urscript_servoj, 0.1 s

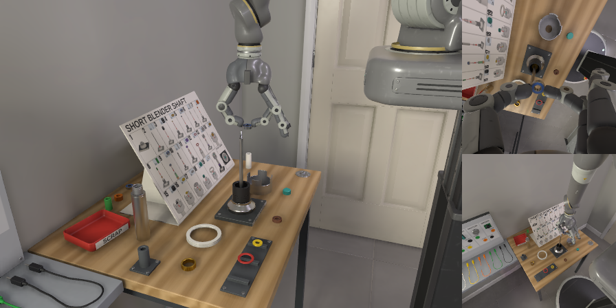R joints -39 34 -42 134 44 34 111, 442 4 1030, 1 1 -100, -97 -25 -1, 18, tips 0 -24 158, 30 102 174, 0 18 160, -30 95 177. Torso joints 950. Base. Camera 155 885 1326, 33 -87 -38, -94 -35 -1
servoj([-0.6748, 0.6012, -0.7304, 2.3302, 0.7598, 0.5855, 1.9375])
rq_move(225)
set_thumb([0.000, -0.024, 0.158])
set_index([0.030, 0.102, 0.174])
set_middle([0.000, 0.018, 0.160])
set_ring([-0.030, 0.095, 0.177])
set_torso([0.950])
set_base([0.000, 0.000, 0.0000])

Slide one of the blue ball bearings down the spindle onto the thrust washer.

servoj([-0.7446, 0.6005, -0.7622, 2.3082, 0.7192, 0.6234, 2.0127])
rq_move(249)
set_thumb([0.000, -0.019, 0.156])
set_index([0.030, 0.108, 0.170])
set_middle([0.000, 0.011, 0.157])
set_ring([-0.030, 0.094, 0.177])
set_base([0.000, 0.000, 0.0001])
